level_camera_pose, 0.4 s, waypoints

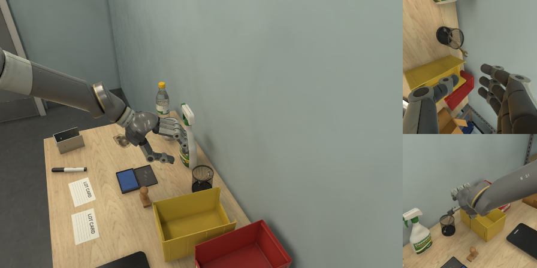R -56 633 698, 77 63 -3, 63 -76 19, 45, tips 0 -37 175, 30 32 178, 0 32 178, -30 32 178. Camera 903, 2 63 78, 100 -4 0
R486658424577563497563424519045t500500500i500500500m500500500r500500500

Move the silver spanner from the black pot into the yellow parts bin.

R495671431576563484560442556047i500503500m500503500r500503500
